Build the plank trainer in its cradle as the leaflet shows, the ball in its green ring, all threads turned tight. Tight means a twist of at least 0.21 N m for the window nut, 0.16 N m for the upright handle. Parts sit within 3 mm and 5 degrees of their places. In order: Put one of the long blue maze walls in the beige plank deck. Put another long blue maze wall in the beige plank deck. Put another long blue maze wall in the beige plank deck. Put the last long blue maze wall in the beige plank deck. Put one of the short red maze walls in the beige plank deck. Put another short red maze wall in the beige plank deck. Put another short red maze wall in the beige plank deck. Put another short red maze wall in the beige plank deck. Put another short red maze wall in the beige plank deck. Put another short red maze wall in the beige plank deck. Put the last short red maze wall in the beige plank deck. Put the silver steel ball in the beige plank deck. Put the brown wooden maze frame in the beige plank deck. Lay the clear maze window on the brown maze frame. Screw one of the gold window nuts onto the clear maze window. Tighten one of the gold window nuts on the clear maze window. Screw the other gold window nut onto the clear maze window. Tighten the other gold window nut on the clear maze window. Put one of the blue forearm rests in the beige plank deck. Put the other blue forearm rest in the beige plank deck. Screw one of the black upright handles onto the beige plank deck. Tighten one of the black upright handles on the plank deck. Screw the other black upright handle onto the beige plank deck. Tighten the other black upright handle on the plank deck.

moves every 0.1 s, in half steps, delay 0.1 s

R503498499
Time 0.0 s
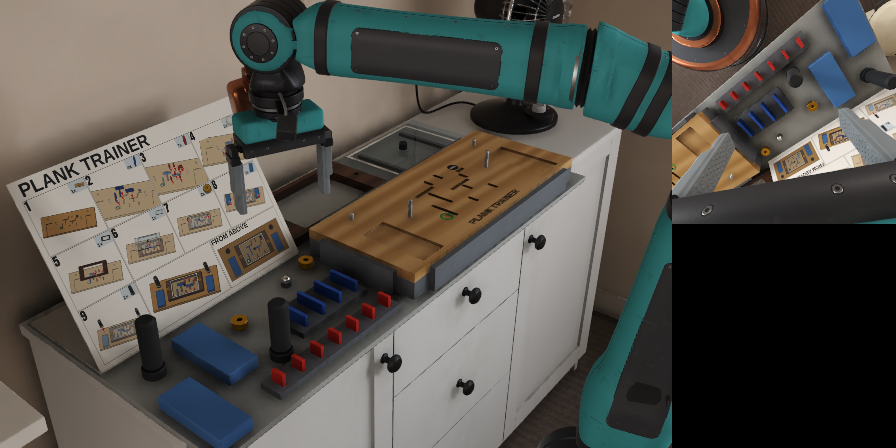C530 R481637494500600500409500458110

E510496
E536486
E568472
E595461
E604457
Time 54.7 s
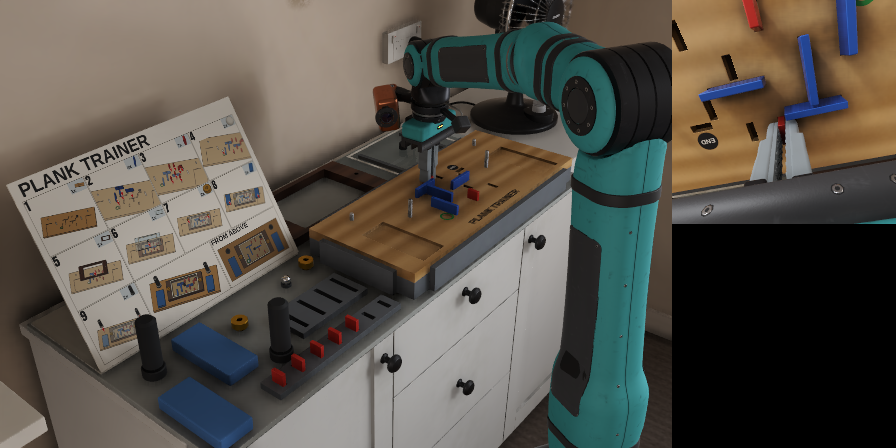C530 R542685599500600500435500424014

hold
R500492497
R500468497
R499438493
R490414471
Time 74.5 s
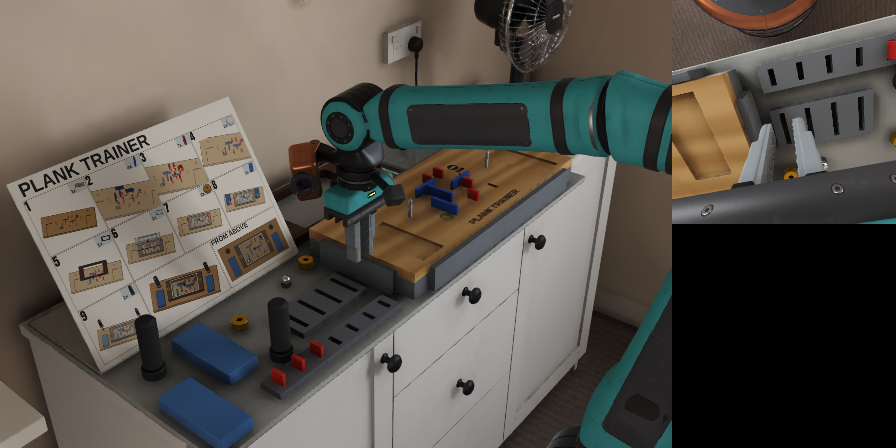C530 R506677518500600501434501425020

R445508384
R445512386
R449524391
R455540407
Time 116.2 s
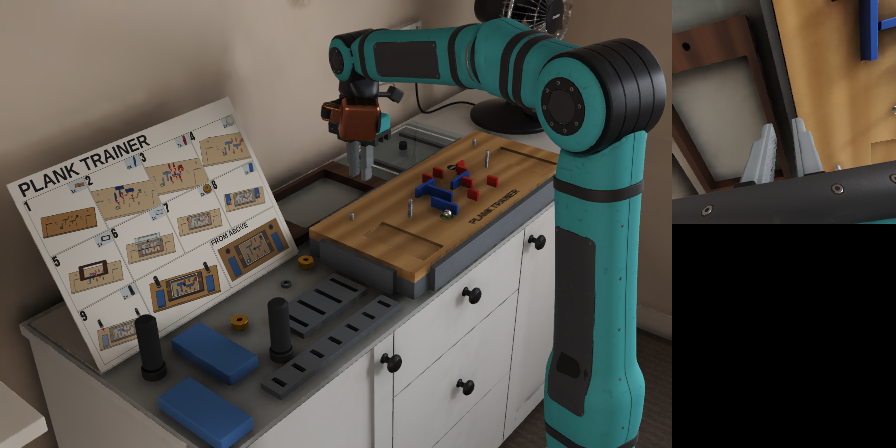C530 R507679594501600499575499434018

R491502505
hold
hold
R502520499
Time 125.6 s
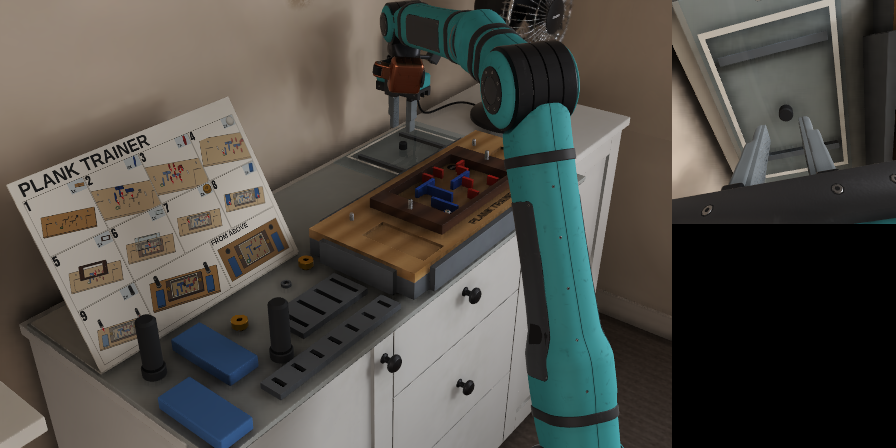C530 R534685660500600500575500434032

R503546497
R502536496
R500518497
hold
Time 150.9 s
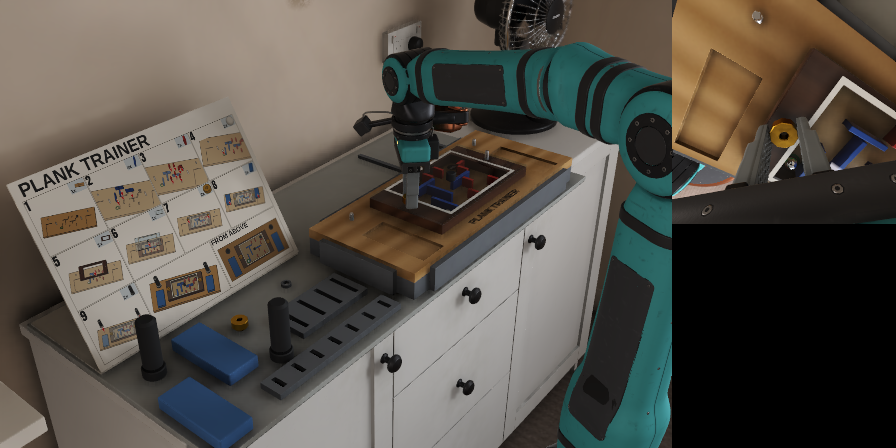C530 R531679567500600500514500599027

R502498499500624500510
R502498499500586500508
hold
hold
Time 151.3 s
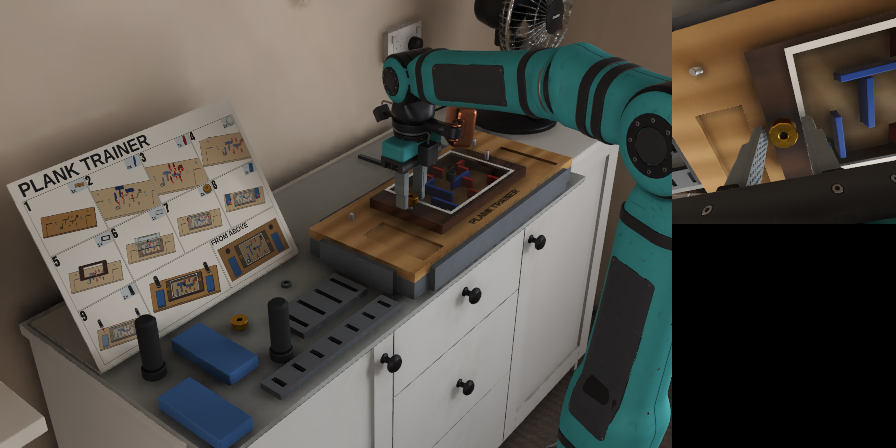C530 R531679567500600501571500570036

R500498497498492499500
R500498497498454499500
R501498499500410500500
R501498499500380500500
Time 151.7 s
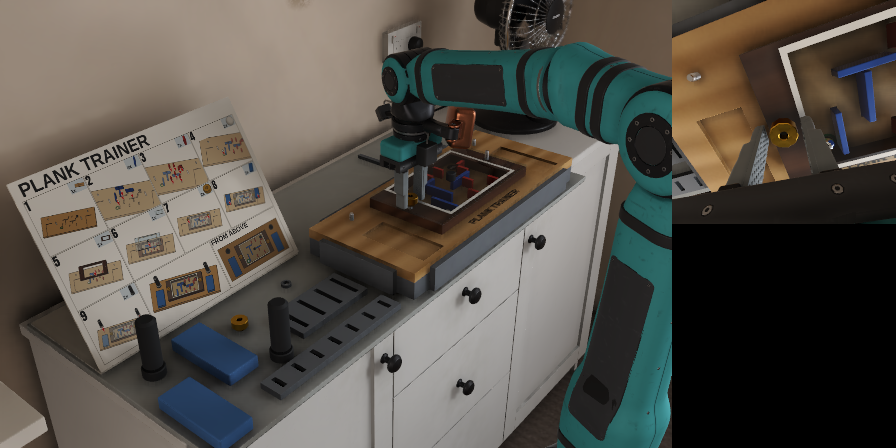C530 R531679567500600500568500573035

R502498499500370500500
R499498498500370500500
R500498498500370500500
R500498498500370502500
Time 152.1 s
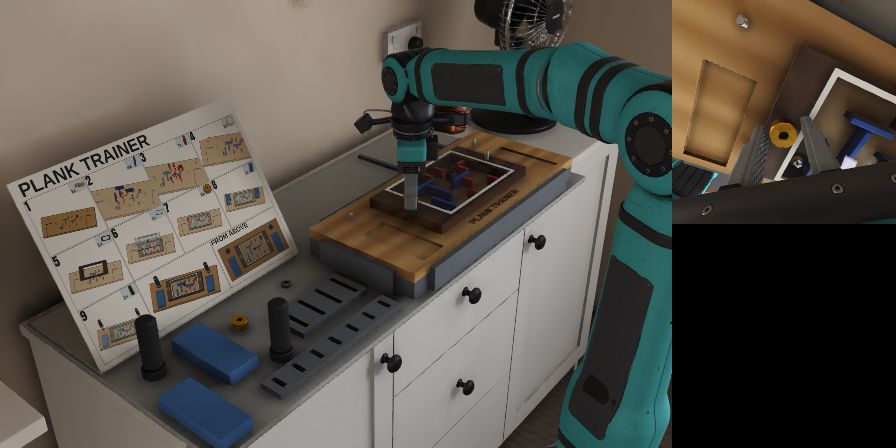C530 R531679567500600500497500600035

R502498499500368502500
R503498499502368501500
R501498498502370501500
R500498497501370501500
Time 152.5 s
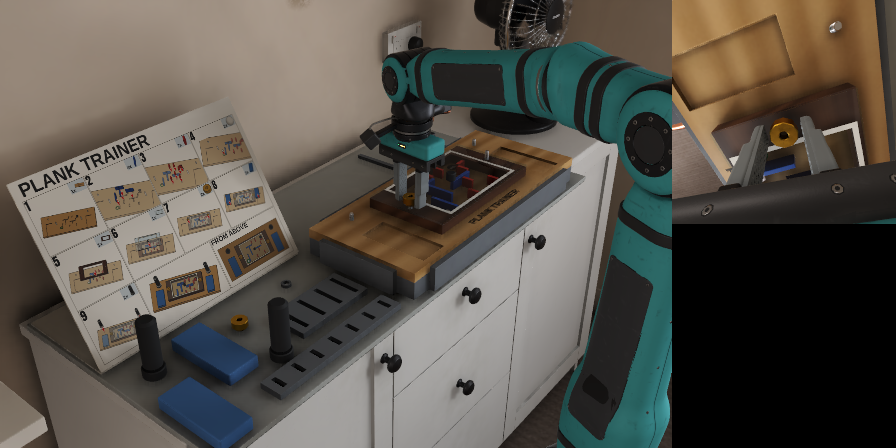C530 R531679567500600500418500558035

R499498498500370500500
R502498499500368500500
R502498500500370500500
R502498498500370502500
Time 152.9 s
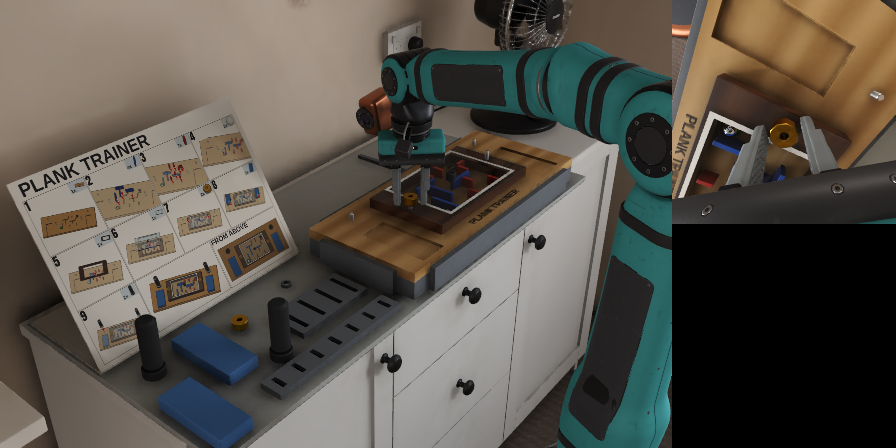C530 R531679567500600500401501490035

R501498498499370502500
R501498498500368500500
R500498500500368500500
R499498498499370498500
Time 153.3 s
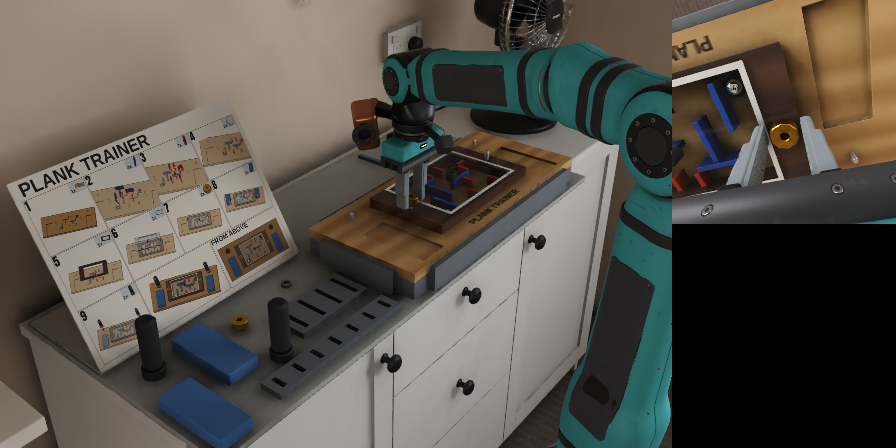C530 R531679567500600501440500420035

R501498497497370499500
R501498498498370500500
R502498498500376500500
R500498498500416500500
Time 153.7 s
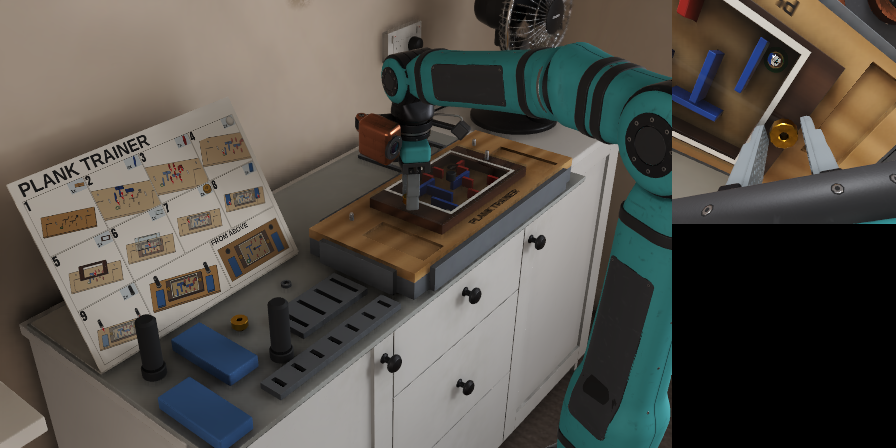C530 R531679567500600500518500402035

R501498498500458500500
hold
hold
hold
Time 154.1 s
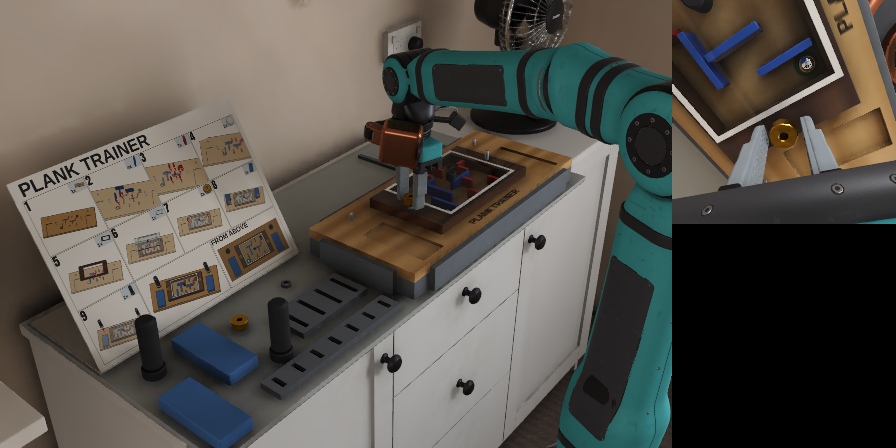C530 R531679567500600500553500415035

R501498498500502500465
hold
hold
hold
hold
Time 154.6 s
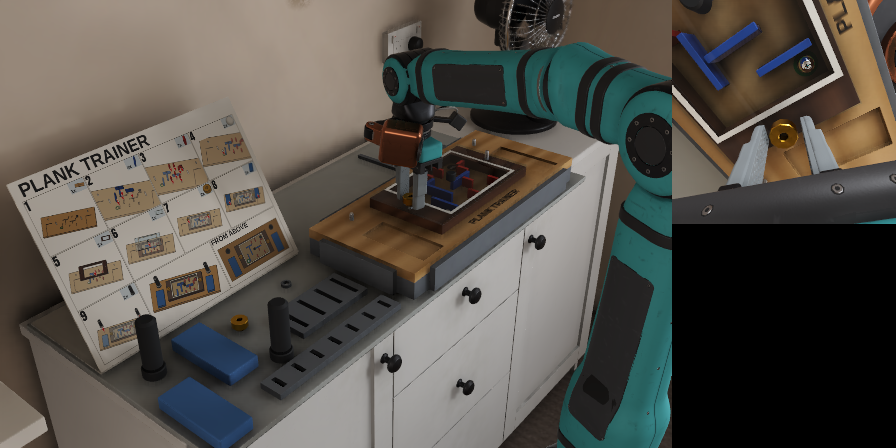C530 R531679567500600500553500415035

hold
hold
hold
R501498498500508500500
R501498498500546500500
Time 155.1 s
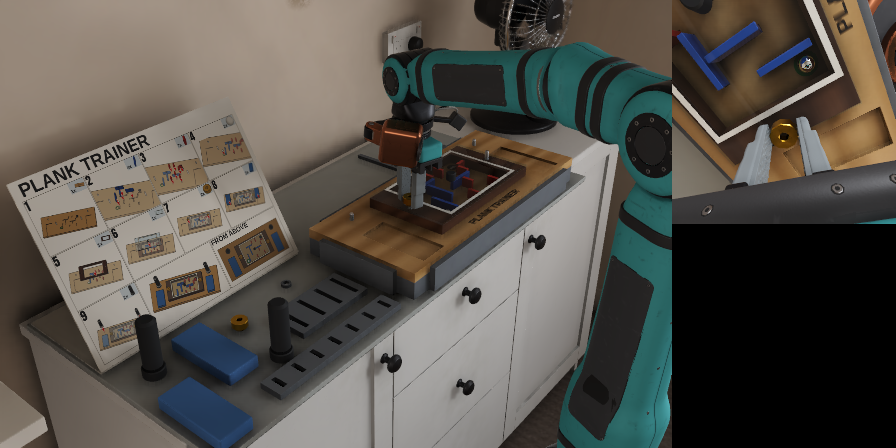C530 R531679567500600500552500414027

R501498498500588500500
R501498498500620500500
R501498498500628500500
R500498498500630500500
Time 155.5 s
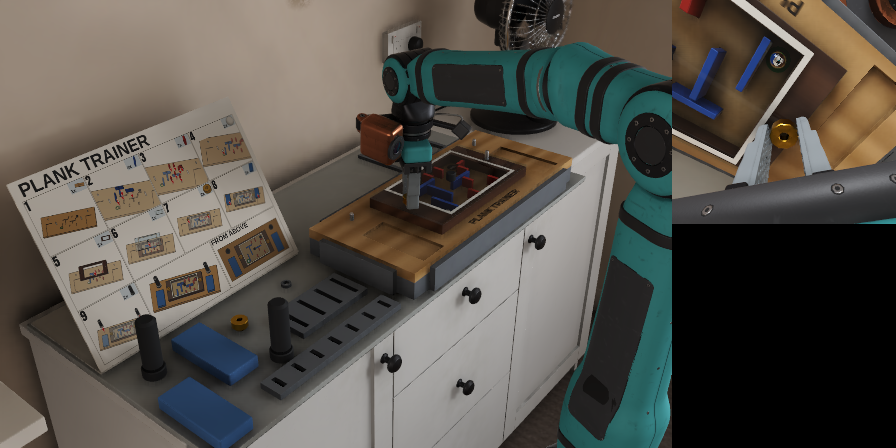C530 R531679567500600500501500400027

R500498500500630500500
R500498500500632500500
R500498500500632500500
R500498500503632500500
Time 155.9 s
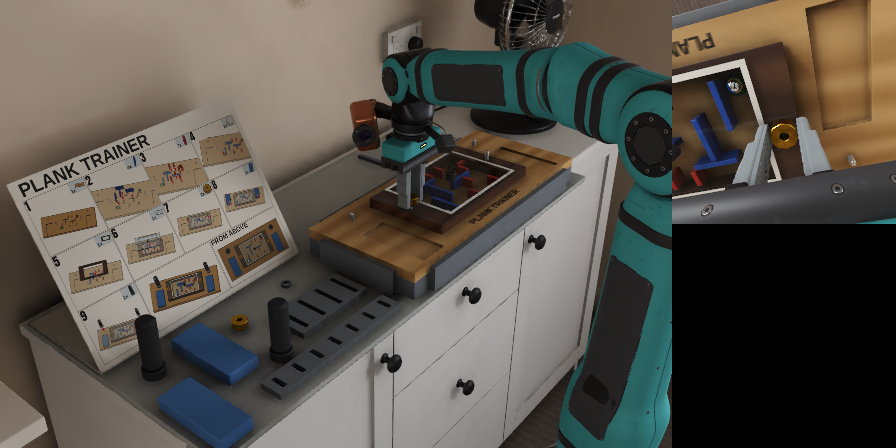C530 R531679567500600499427500432027

R500498500503630500500
R500498500503630499500
R502498500502630500500
R502498500502632500500
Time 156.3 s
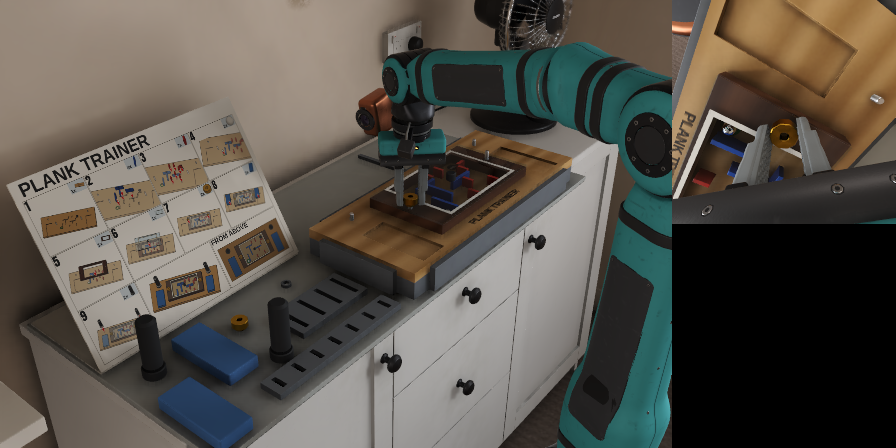C530 R531679567500600500401500517027

R502498500502632500500
R502498499500632500500
R502498499500630500500
R501498499501630499500
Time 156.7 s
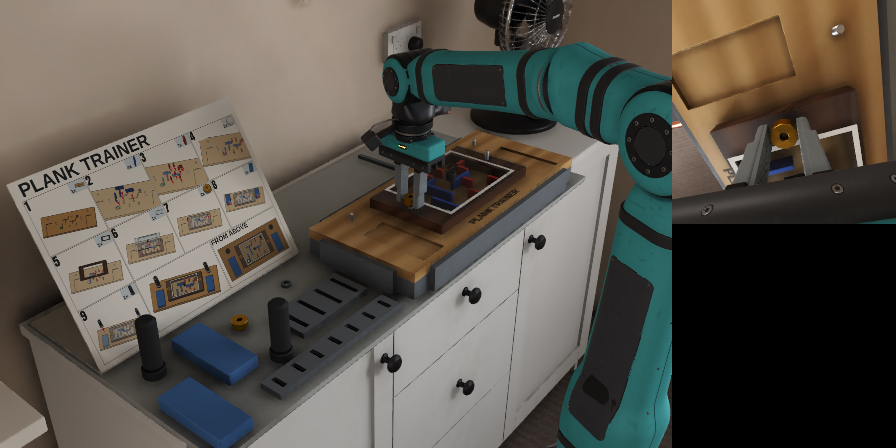C530 R530679567499600500438500578027

R503498499501630498500
R503498499501632498500
R502498498500632500500
R502498500500630500500
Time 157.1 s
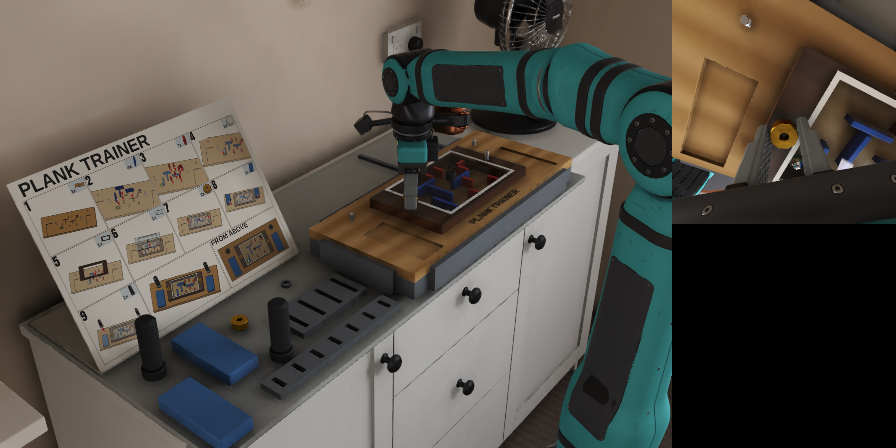C530 R530679567500600500515500599027

R502498499500622500510
R502498499500584500508
R502498499499542498500
hold
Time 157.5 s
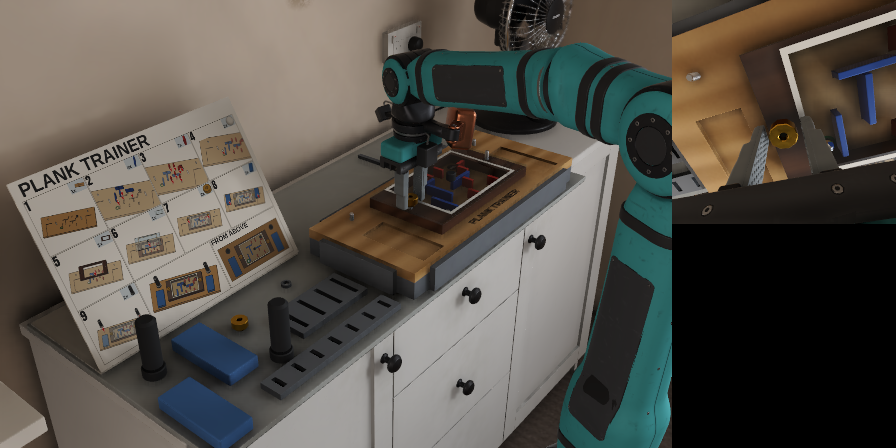C530 R531679567500600501573500569035

R501498498500494500500
R501498499499456501500
R500498497499414501500
R499498499500384500500
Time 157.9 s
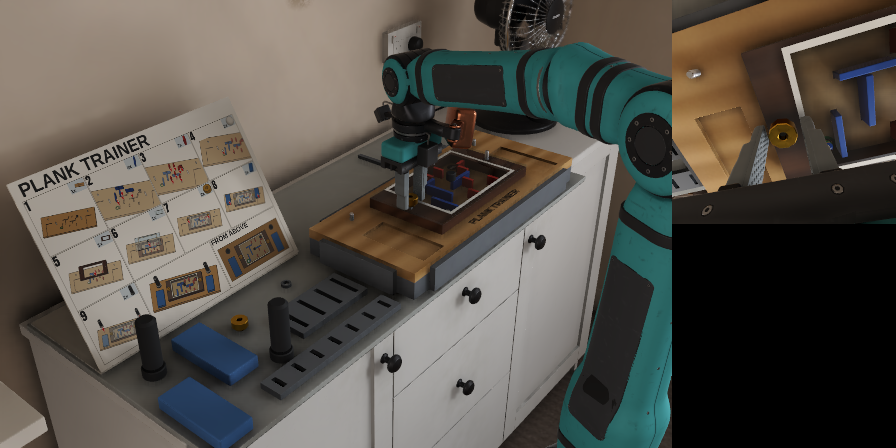C530 R531679567500600500564500577035

R501498497500374500500
R501498497500374500500
R502498498500374500500
R500498500502374502500
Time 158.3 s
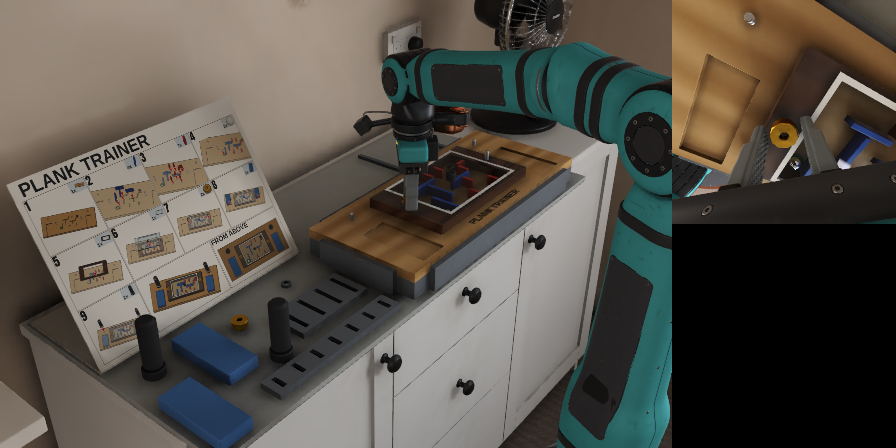C530 R531679567500600499491501600035

R500498498502374502500
R501498498502374501500
R501498498500374500500
R501496499500374500500
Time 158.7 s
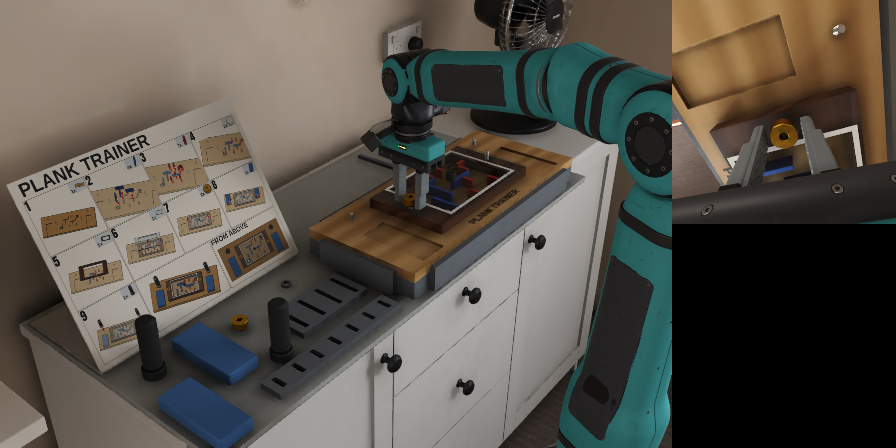C530 R531679567500600500423500563035

R502496499500374500500
R502498499501374502500
R502498498500374502500
R500498498500374502500
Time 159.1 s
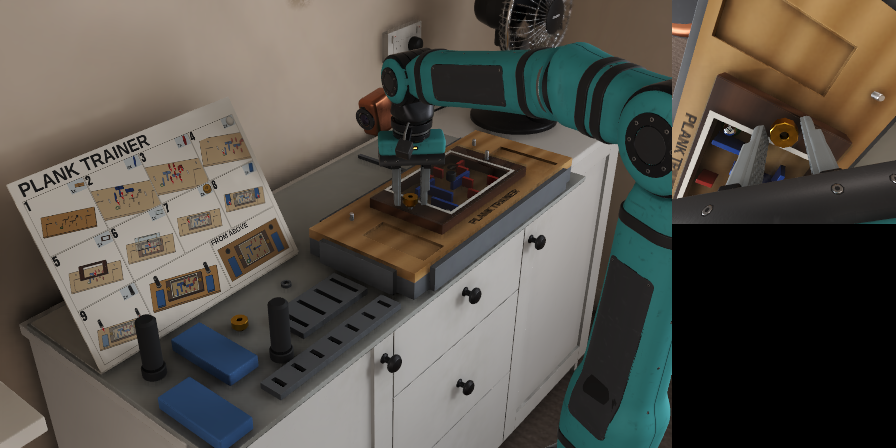C530 R531679567500600500401500489035

R500498498500374500500
R501498498500374500500
R501498498500374500500
R501498499500374500500
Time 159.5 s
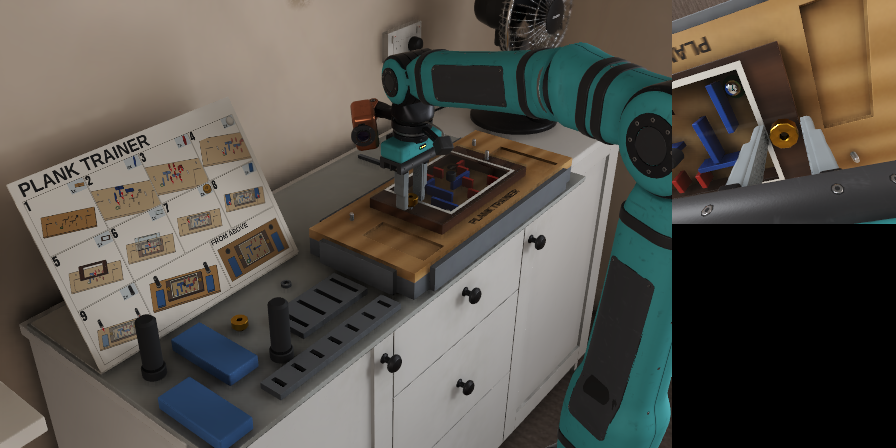C530 R531679567500600501446501416035

R502498499500374500500
R502498499497374499500
R500498498498376498500
R500498500498376500500
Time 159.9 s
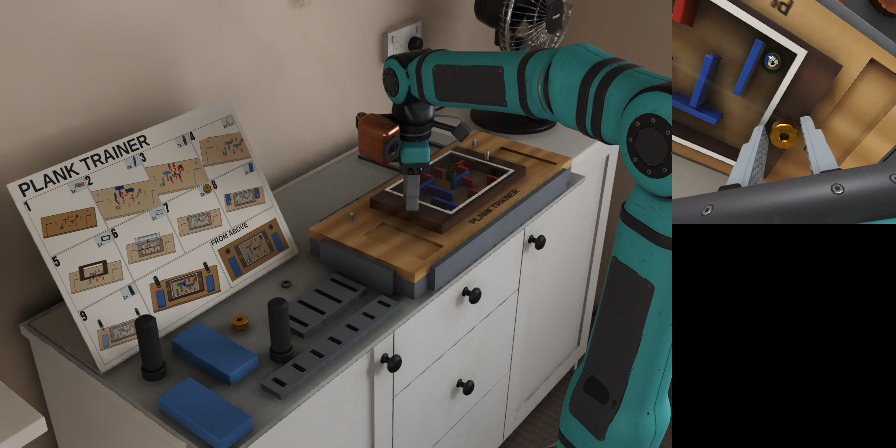C530 R531679567500600500513500401035

R500498498500374500500
R501498498500374500500
R501498498500380500500
R501498499500418500500
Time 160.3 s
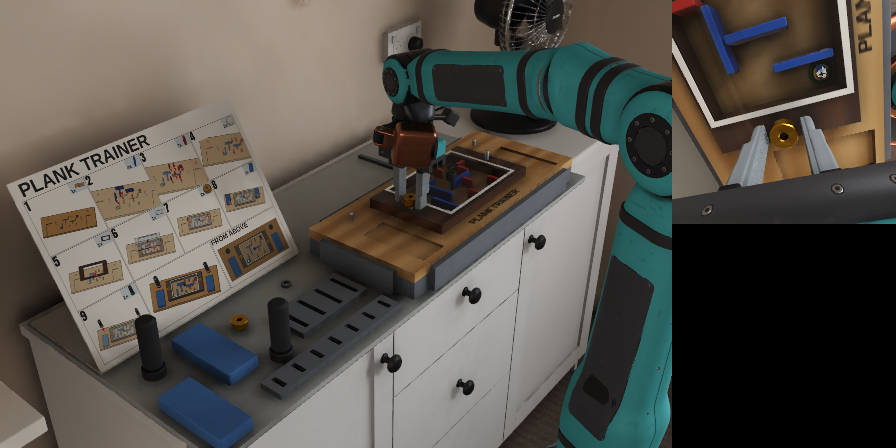C530 R531679567500600500579500439035

hold
hold
hold
hold
R499498498500500500465
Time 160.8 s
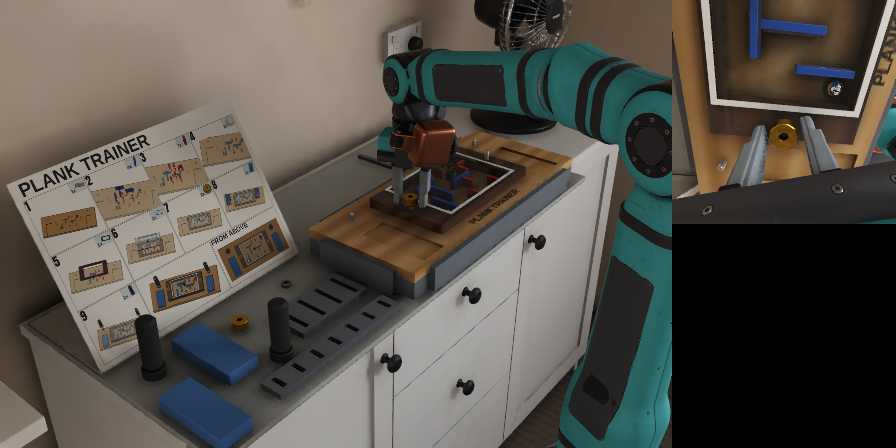C530 R531679567500600500592500462035

hold
hold
hold
R502498499500524500500
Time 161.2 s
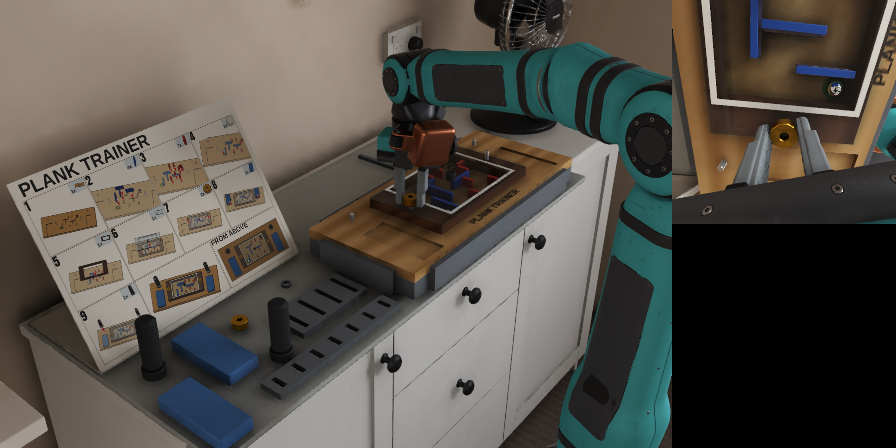C530 R531679567500600500592500462027

R502498499500566500500
R502498499500604500500
R502498499500622500500
R502498499500624500500
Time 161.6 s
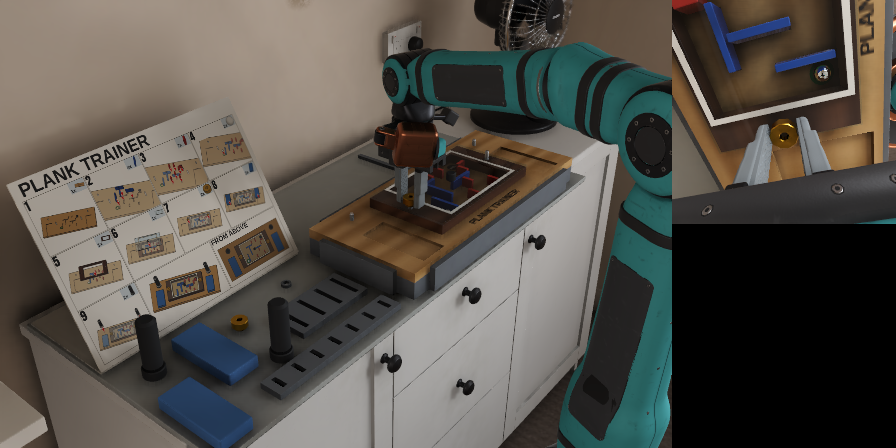C530 R531679567500600500568500427027

R501498498500624500500
R501498498500626500500
R501498498500626500500
R500498500500626500500
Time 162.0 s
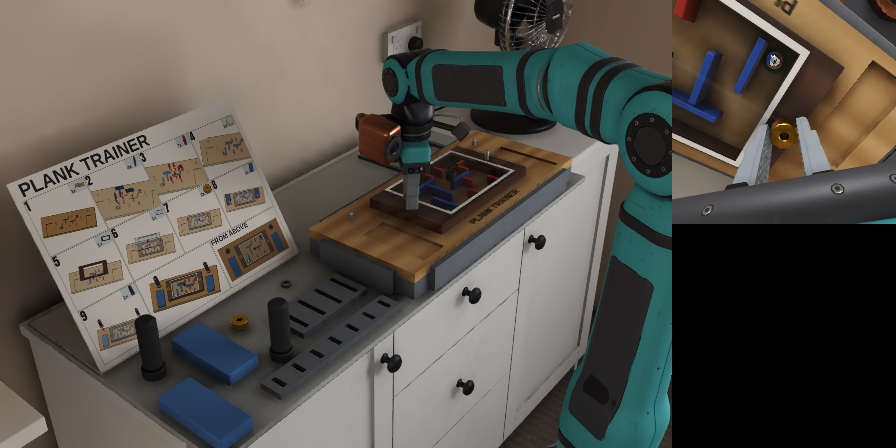C530 R531679567500600500496500400027

R500498500500626500500
R500498500500626500500
R500498500501626502500
R500498500501626501500
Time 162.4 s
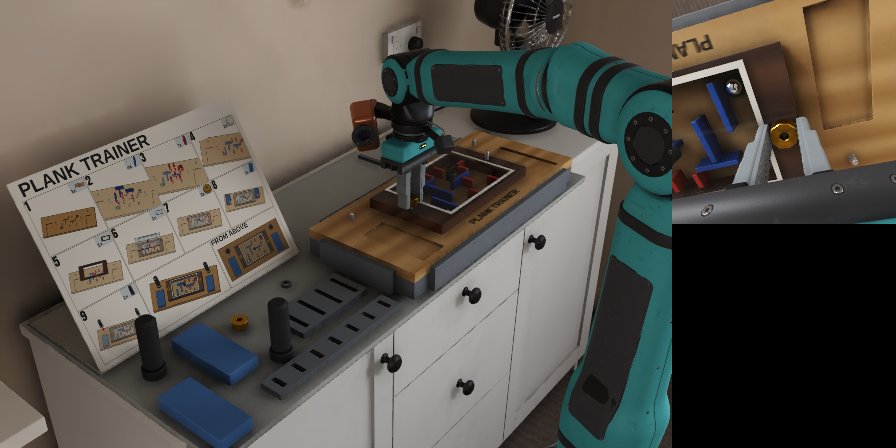C530 R531679567500600499420500440027

R500498500503626499500
R500498500503626499500
R500498500502626500500
R500498500502626500500
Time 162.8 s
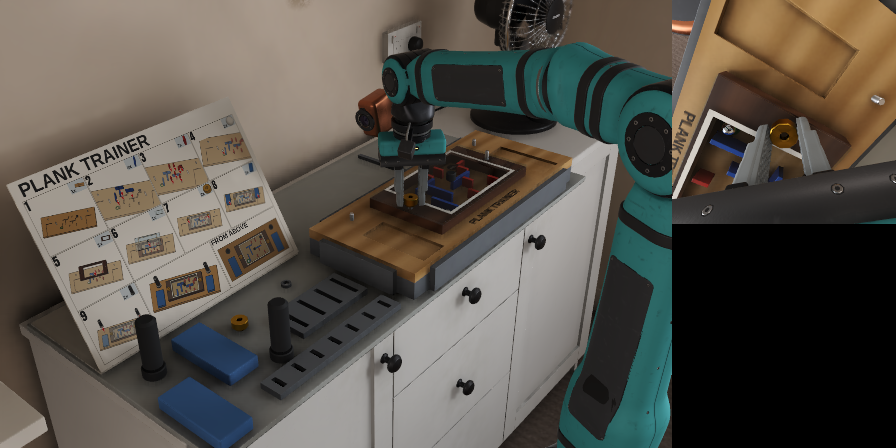C530 R531679567500600500401500515027

R502498500500626500500
R502498499500626500500
R502498499502626499500
R501498499501626499500
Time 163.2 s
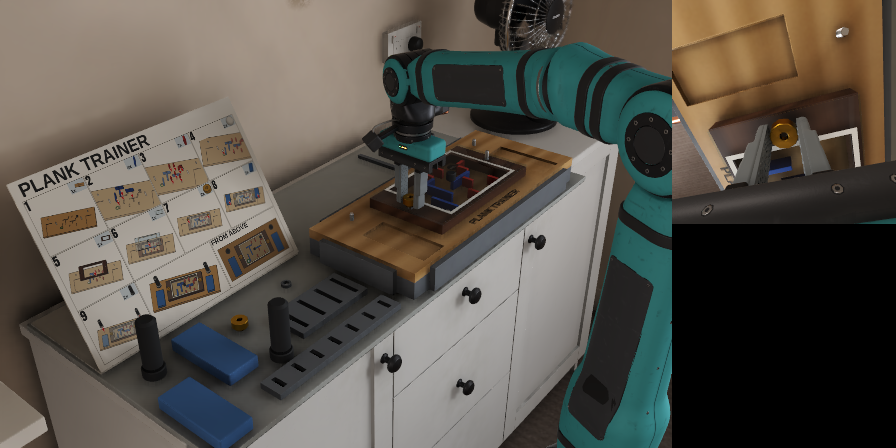C530 R531679567499600500442500581027

R501498498501626498500
R501498498500626500500
R500498500500626500500
R502498500500626500500
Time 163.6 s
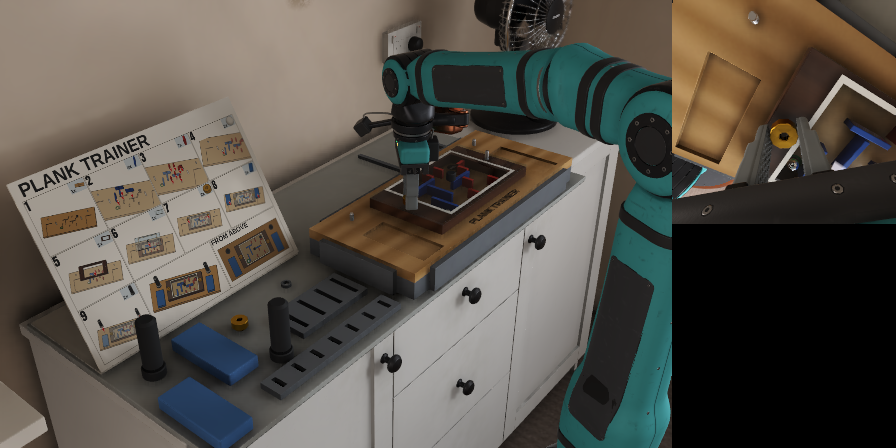C530 R531679567500600500507500600027

R502498500500626500500
R502498499500602500510
R502498499500560500508
hold
